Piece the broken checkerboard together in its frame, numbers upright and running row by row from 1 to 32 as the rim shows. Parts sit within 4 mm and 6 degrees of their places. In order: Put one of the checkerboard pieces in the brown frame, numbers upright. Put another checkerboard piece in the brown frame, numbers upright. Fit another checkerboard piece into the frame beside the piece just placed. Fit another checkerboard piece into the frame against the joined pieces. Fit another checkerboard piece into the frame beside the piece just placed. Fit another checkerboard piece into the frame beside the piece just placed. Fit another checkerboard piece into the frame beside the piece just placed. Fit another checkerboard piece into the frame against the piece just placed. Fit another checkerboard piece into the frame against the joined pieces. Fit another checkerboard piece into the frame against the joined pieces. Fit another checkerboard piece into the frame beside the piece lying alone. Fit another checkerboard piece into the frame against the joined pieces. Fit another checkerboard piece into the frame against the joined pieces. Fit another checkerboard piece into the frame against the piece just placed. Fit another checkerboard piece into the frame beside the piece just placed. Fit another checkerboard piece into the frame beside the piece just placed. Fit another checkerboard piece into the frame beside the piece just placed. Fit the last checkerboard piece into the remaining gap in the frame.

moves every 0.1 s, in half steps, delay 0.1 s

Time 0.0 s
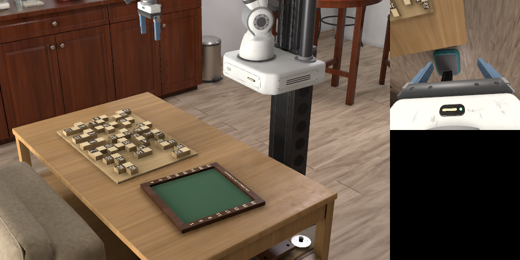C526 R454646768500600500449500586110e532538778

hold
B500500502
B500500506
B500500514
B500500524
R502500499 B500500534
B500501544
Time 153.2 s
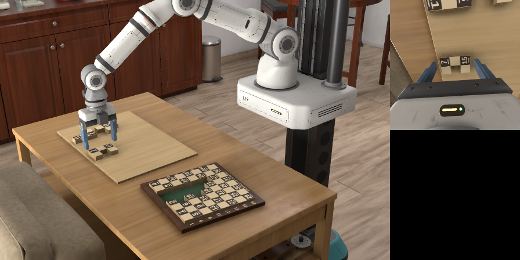C526 R417702641500600500581500558092e488589668

R500520500
R500512500
R500508500500500500481
hold
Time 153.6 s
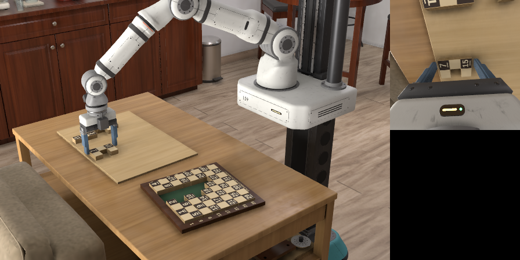C526 R417706641500600500581500558092e487592668

hold
hold
hold
hold
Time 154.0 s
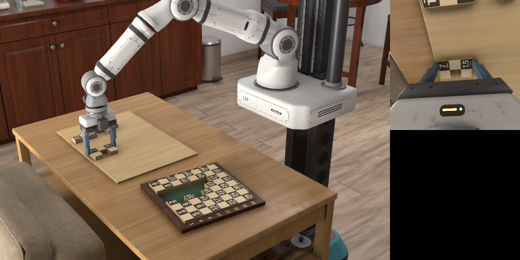C526 R417707641500600500581500558083e486592668

R500498500
R500492500
R500484500
R501474502
R502466499
R506464494
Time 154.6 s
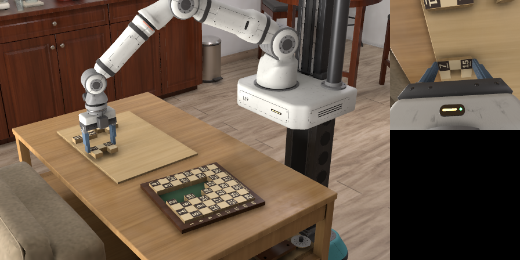C526 R417704641500600500581500558083e487590668

R516470485
R536476467500502500500
R556482447
R575488428502504499500
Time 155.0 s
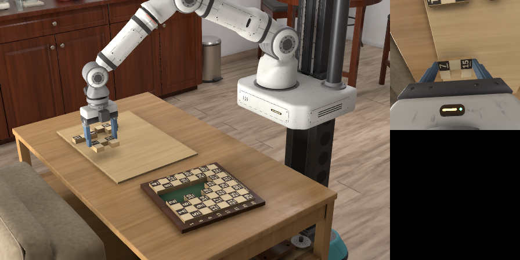C526 R420698638500600500582500558083e490585667

R584494417502504499500
R590498411500506500500
R591500412
R591498412499504498500
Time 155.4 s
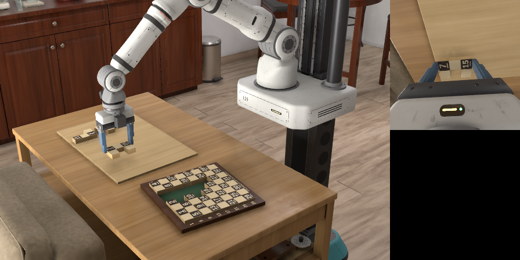C526 R436697622500600501583500555083e499579658

R591498412499506498500
R591500412
R591500412500504500500
R591500412500504500500
